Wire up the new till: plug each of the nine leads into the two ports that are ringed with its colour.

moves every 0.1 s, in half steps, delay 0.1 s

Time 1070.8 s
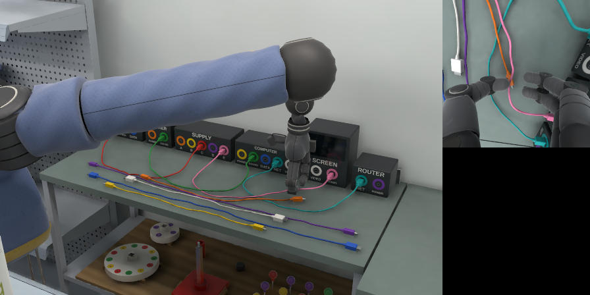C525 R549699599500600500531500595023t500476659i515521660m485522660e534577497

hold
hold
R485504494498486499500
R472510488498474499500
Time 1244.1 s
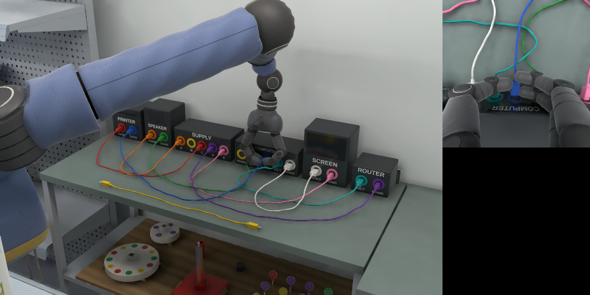C525 R526698635491599491413497548006t500483659i515507661m485515661e521568544

R500498510497500500500
R496498499494500501500
R489494485493500503500
R479492471
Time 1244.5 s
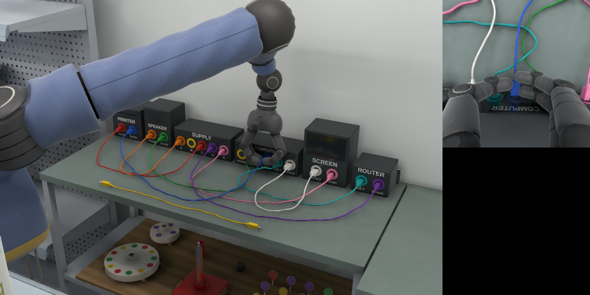C525 R526698635491599489413497548006t500482659i515507661m485515661e521567544

R472488456
R472484453
R480488469499498502500e504492483
Re498498503
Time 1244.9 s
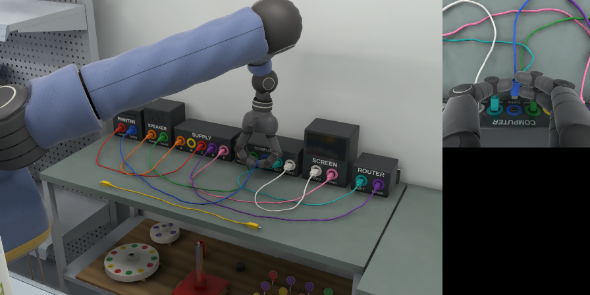C525 R521696627490599488412497548006t500483659i515507661m485515661e523566537

hold
R499498502
hold
hold
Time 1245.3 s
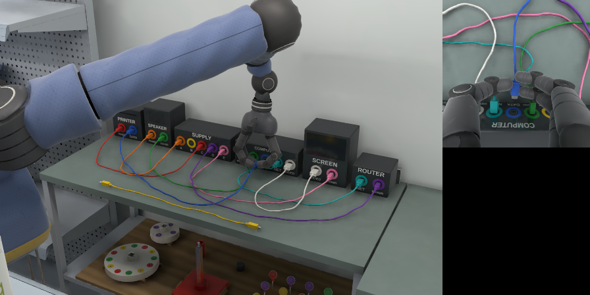C525 R521696627490599487412497548006t500483659i515507661m485515661e523565537

R497494498
R497494498
hold
hold
hold
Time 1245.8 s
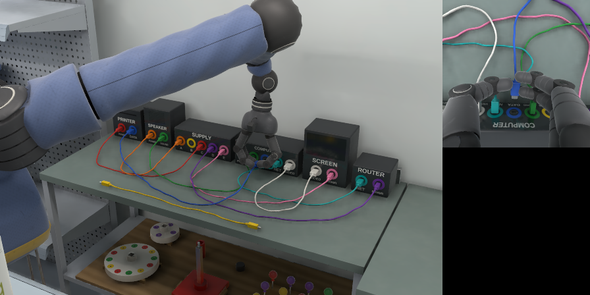C525 R521695626490599487412497548006t500483659i515507661m485515661e523564537

R503498509498500499500
R508498520
R509498528498498499500
R509496528498496499500
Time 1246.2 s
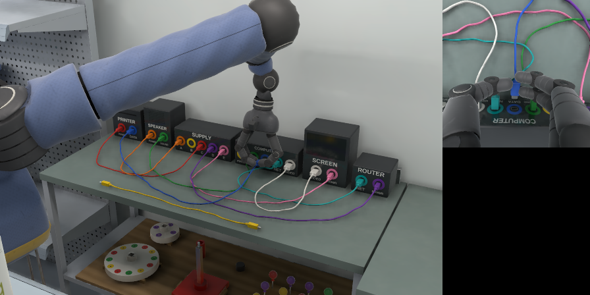C525 R523696629490599486412497548006t500483659i515507661m485515661e522565539

R507496522
R504498515
R503502509
R503506507
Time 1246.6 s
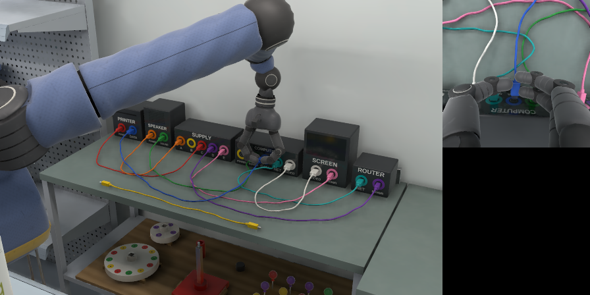C525 R524696633490598486411498546006t500483659i515507661m485515661e520565545

R503506507
R500506507
R500504507
R499506504
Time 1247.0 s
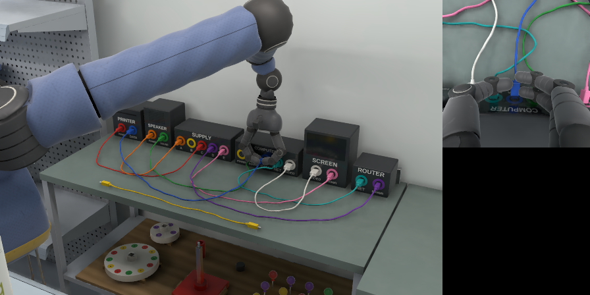C525 R525697635490598486411498546006t500482659i515507661m485515661e520567547

R502506501
R502504501
R496504502
R493504507
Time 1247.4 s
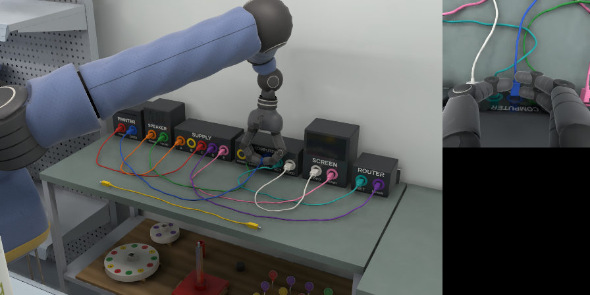C525 R526698635490599486411497546006t500482659i515507661m485515661e520567547

R495502507
R500502507
R501502508
R502502511
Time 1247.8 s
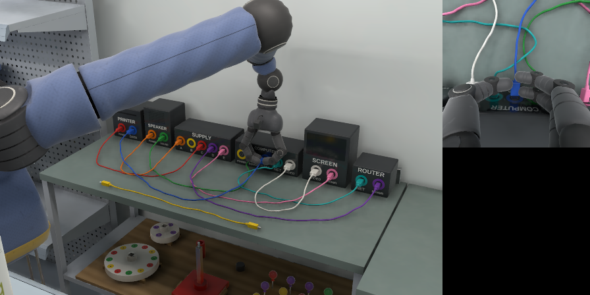C525 R526698635490599486412497547006t500482659i515507661m485515660e520568547

hold
hold
R502504514502500497500
R504504515506500495500
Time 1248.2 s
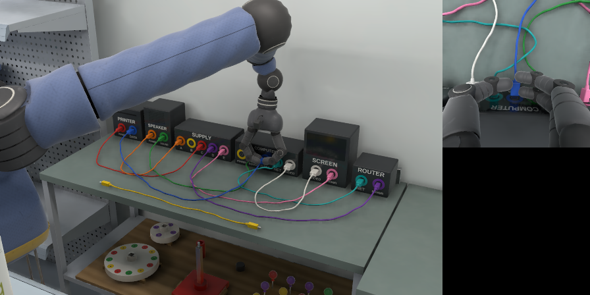C525 R526698635490599486412497547005t500482659i515507661m485515660e520568547

R506504516
hold
hold
hold
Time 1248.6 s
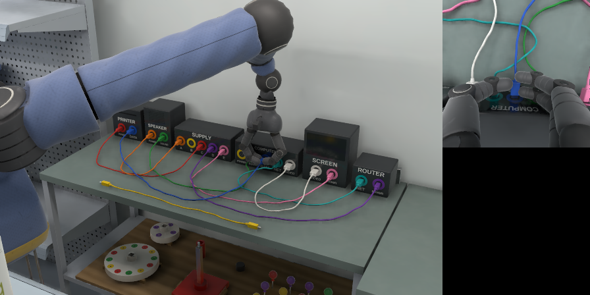C525 R526698635492599489412498547006t500482659i515507661m485515661e521568545

R500502507497498500500
R495500497494498501500
R487498484493500503500e497492505
R480494469494500501500
R473488454
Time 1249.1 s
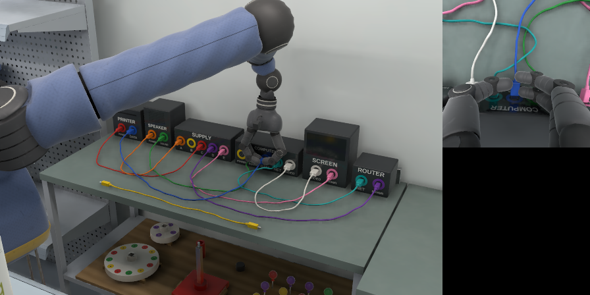C525 R525698635490599487412497547005t500482659i515507661m485515660e520567545

R473484452
R483486469
hold
R497498500
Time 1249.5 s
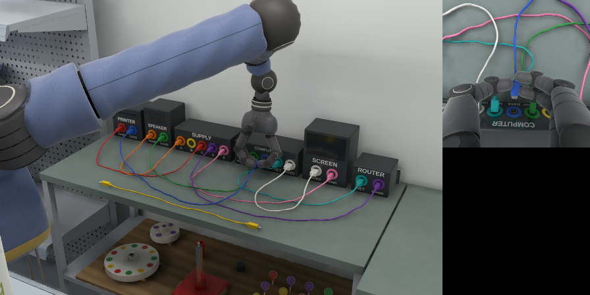C525 R521695626491599486411498546006t500482659i515507661m485515661e523564538

hold
R497496500499500502500
hold
R499496504
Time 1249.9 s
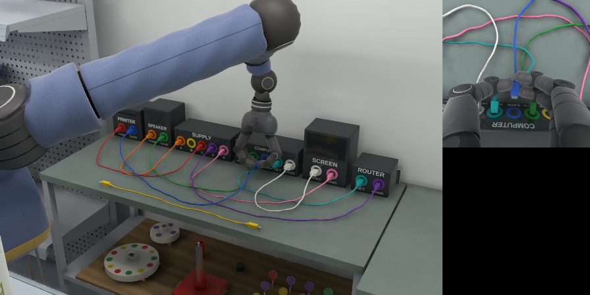C525 R521696626490598486411498546006t500482659i515507661m485515661e523564538

R504498515500498500500
R507500525
R509500528501498498500
R508500523
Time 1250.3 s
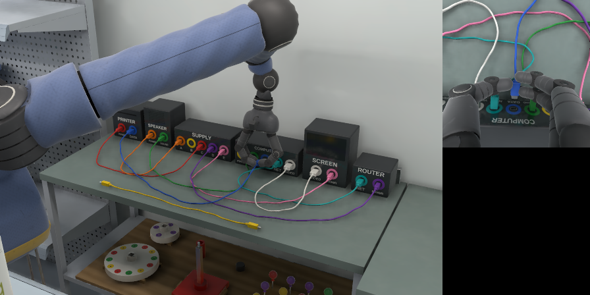C525 R523696629490598485411497546006t500482659i515507661m485515661e522565541

R507498517
R504500512
R502504511
R501506508
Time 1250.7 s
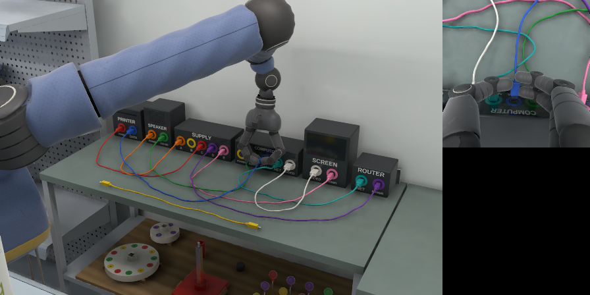C525 R525696633490599486411498545006t500482659i515507661m485515661e520566545

R501508506
R501506506
R499508504
R500510503
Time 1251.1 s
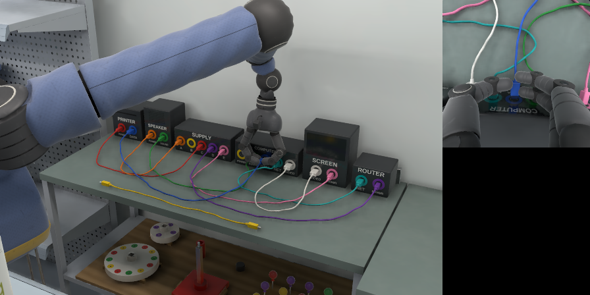C525 R525698635490599486411497545006t500482659i515507661m485515661e520567546

R503508502
R500508503
R494508505498500499500
R495508507
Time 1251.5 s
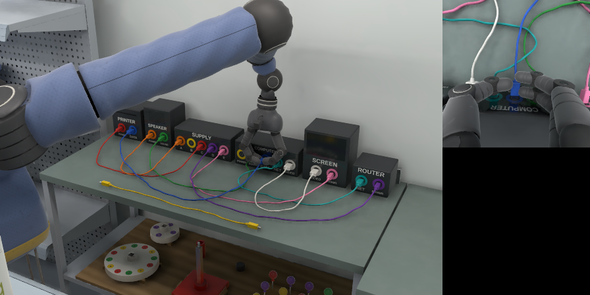C525 R526698635490599487411497545005t500482659i515507661m485515660e520568547

R498506506
R501506508
R503506509
R502506511
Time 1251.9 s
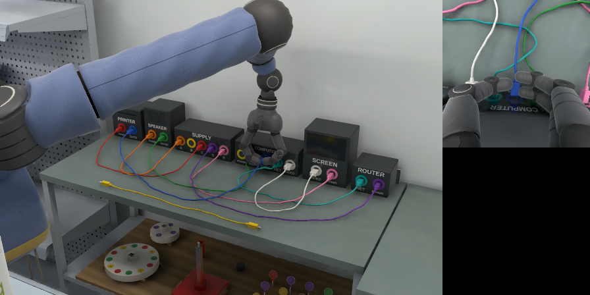C525 R526698635490599487411497545005t500482659i515507661m485515660e520568547

Re491502520
hold
hold
hold
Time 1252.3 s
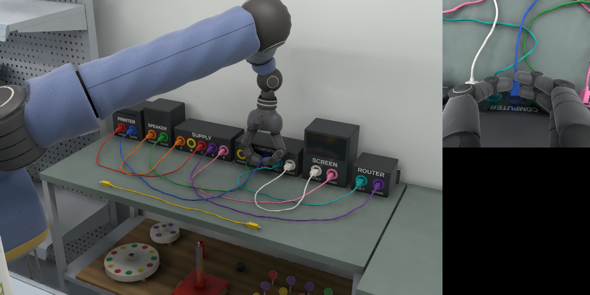C525 R526698635490599487411497545005t500482659i515507661m485514660e519567547

R505508513502500497500
R506508516506500495500
hold
hold
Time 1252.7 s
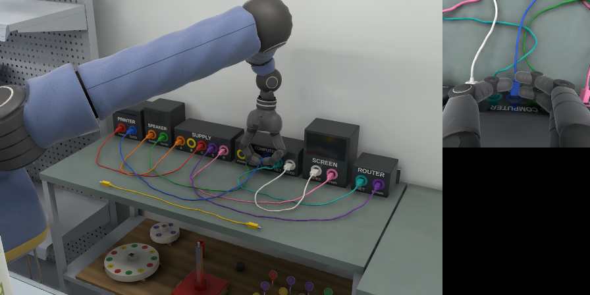C525 R526698635492599489411498546006t500482659i515507661m485515661e520567545

R501506508497498500500t500525483i500479486m500479488
R495504497494498501500
R487500484493498503500
R480496469493498503500
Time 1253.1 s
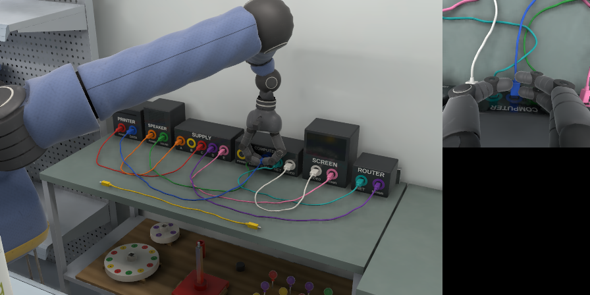C525 R526698635492599489411498545005t500482659i515507661m485514661e521567545

R474488453
R474482450
R483484469
R491492489
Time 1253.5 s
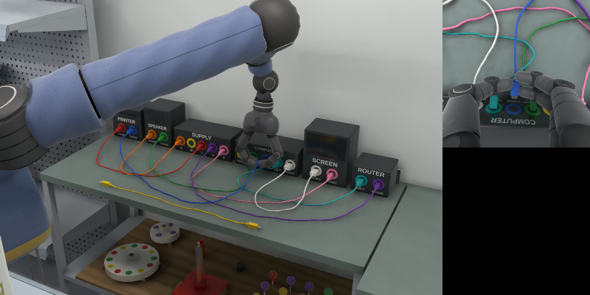C525 R522696628491599487411498545006t500483659i515507661m485515661e523565539

hold
hold
hold
hold
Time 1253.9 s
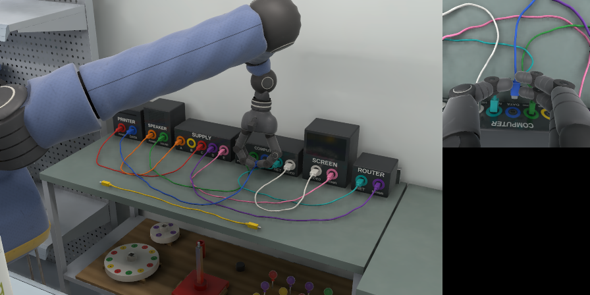C525 R521696626491599486411498545006t500483659i515507661m485515661e523565538

R521508495509500494500
R545522492518500488500
R550532488519500487500
R537534492517500490500e527548451
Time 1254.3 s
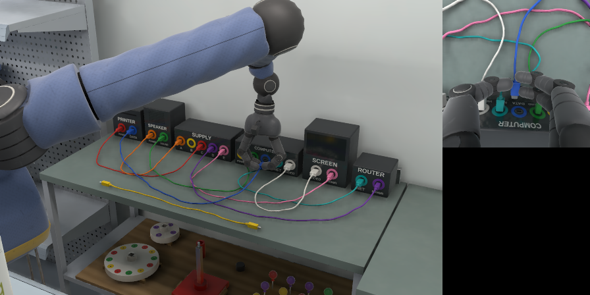C525 R526698625495600492411499545006t500483659i515507661m485515661e525566532

R521536498510500492500e522552469
R510534500e511540491
R502522501e503520502
R498510499e502512501
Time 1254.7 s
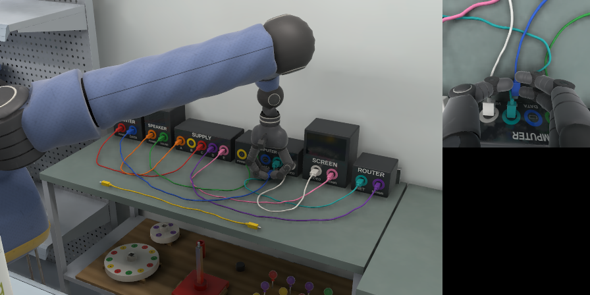C525 R532705625500600499410500544005t500483659i515507661m485515661e529573526

Re502508501
hold
hold
Ri500480486
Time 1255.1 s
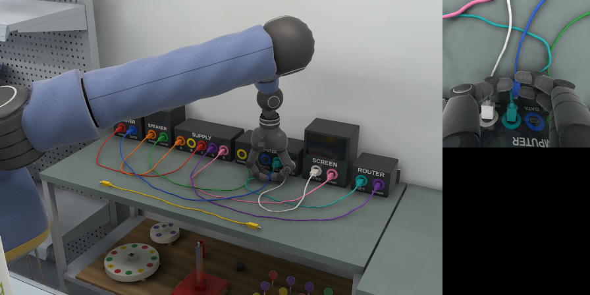C525 R532706625501600499410501544005t500483659i515507661m485515661e529574526

Rt500518488i500488490m500485491
Rt500503497i500504497m500498497
Rt500492501i500516499m500508499
Rt500490502i500517500m500508500
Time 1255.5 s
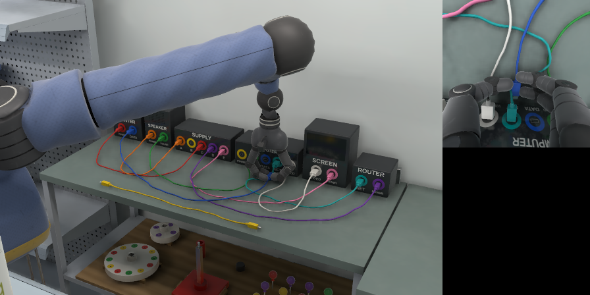C525 R532706625501600499410501544008t500483658i515510659m485517660e529574526

Rt500489502i500515501m500508500
Rt500492500i500506501m500505500
Ri500501500m500503499
R500498497i500499500
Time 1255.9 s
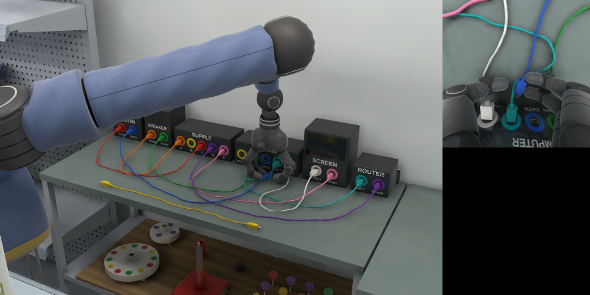C525 R532706625501600499410501544029t500474658i515526660m485526660e529574526

Rt500497500i500498500
Rm500498500
R498500499t500499501
hold
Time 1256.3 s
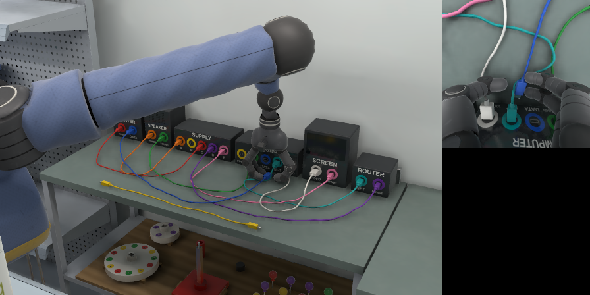C525 R532706625501600499410501544030t500472658i515524660m485526660e529574526

R500502497m500498500
Rt500499501
Rt500500501
R498500499
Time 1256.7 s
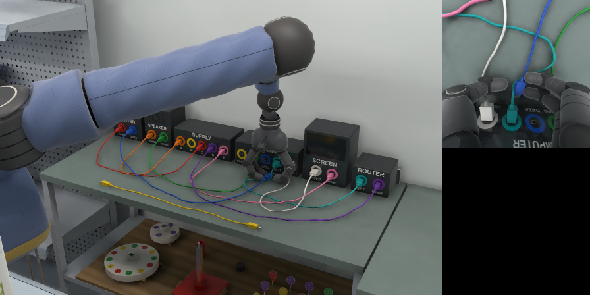C525 R532707625501600499410501544028t500473658i515523660m485525660e529574526

Rt500500501m500499501
hold
Ri500501500
hold
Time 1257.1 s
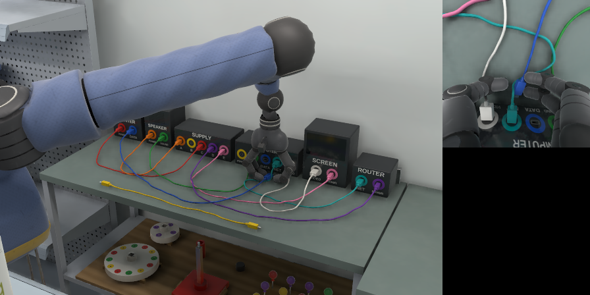C525 R532707625501600499410501544027t500474659i515523660m485524661e529574526

hold
Rm500499499
R498498499
R498488499i500501501
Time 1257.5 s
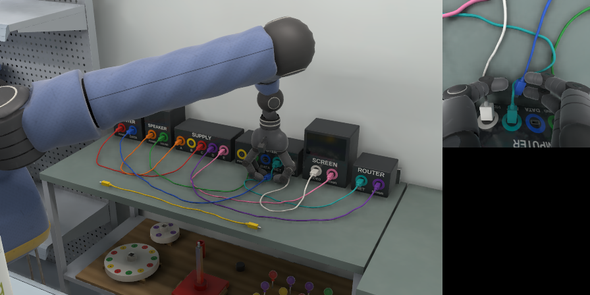C525 R532707625501600499410501544027t500474659i515524660m485524660e529574526

R498476499t500500501
R498478499t500501500
hold
Ri500499500
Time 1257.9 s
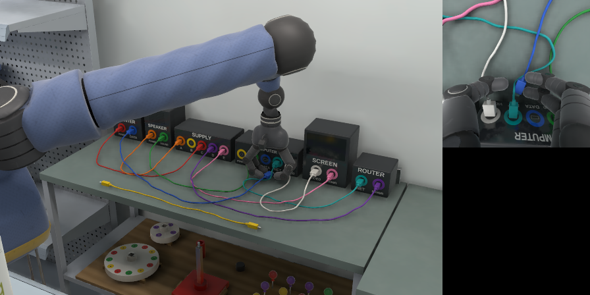C525 R532704624500600500411500545027t500474659i515525661m485524660e529573525

R496494502500500500500t500500499
hold
hold
hold
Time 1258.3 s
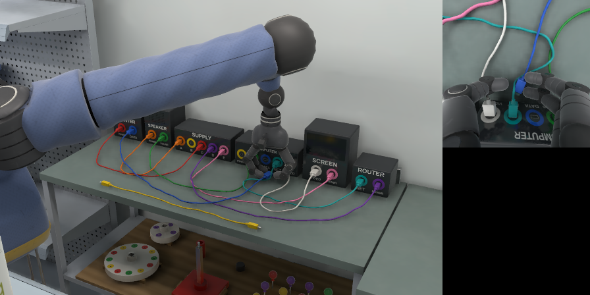C525 R532704625500600500411500545027t500475659i515524661m485524660e529573525

R496468499t500497500i500503500m500503500
R493444495t500496500
R486436488500502500500m500503500e497470483
R479454481t500499500m500501500e498476482
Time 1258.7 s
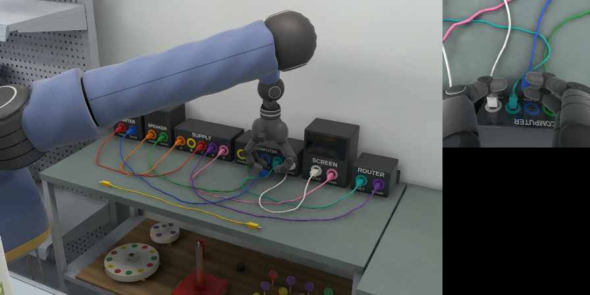C525 R531697624500600500411500545032t500472659i515526661m485526660e529570523

R476492476500504500500t500501500
R474532474500506500500
R483534483
hold
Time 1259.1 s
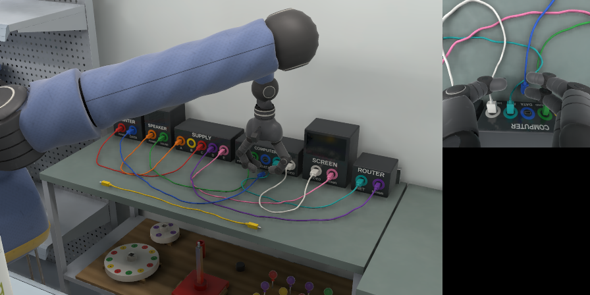C525 R527698619500600500412500548032t500472659i515527661m485527660e529569519

hold
hold
hold
hold
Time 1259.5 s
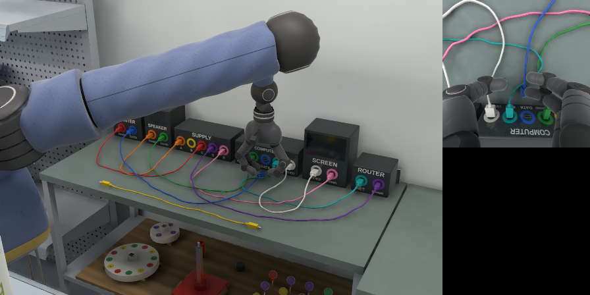C525 R526698619500600500412500548032t500472659i515527661m485527660e530570518

hold
R497500500
hold
hold
hold
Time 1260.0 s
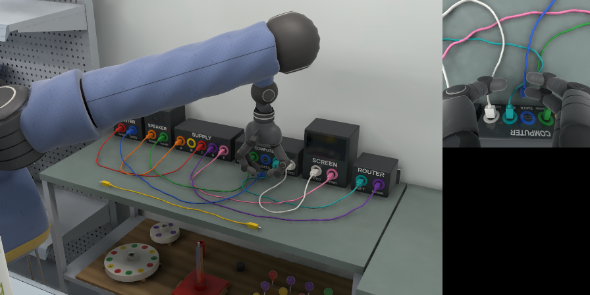C525 R527699619500600500412500548032t500472659i515527661m485527660e530570519

R498476506500498500500t500501499i500498499m500499499
R497458515500496500500t500506497i500494497m500495498
R499470533498490499500t500502499i500498499m500498499
R498498548498484499500t500506498i500495498m500495498
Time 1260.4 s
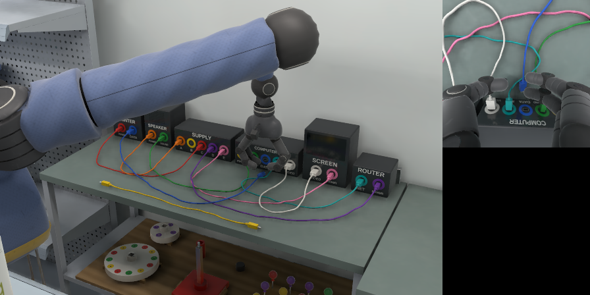C525 R527694621500600500411500546026t500475657i515523659m485524659e529568519

R499520553500484500500t500500501i500499501m500499501e486510561
R499528543500486500500t500504499i500495499m500496499
R498518523501492498500t500497502i500502502m500502502
Ri500503501
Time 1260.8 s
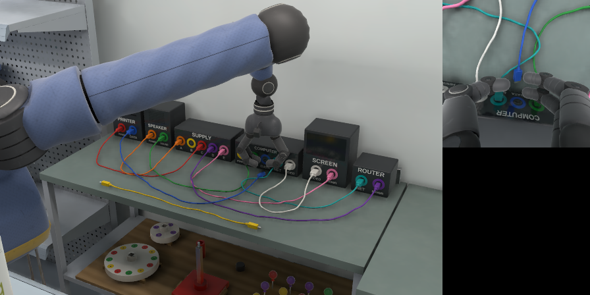C525 R527699631499600499407500536020t500478657i515520659m485521659e526568530

hold
Rt500497501
Rt500498501
hold
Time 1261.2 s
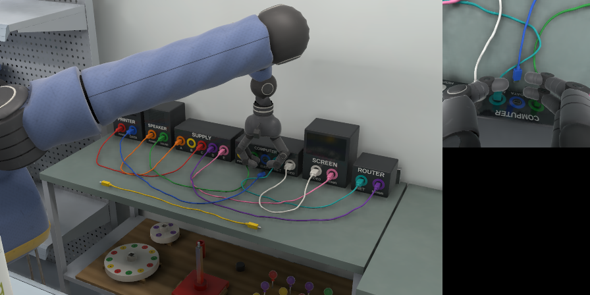C525 R527698631500600500407500536026t500475658i515524660m485524660e526569531

hold
R498500503
Rt500499501
hold
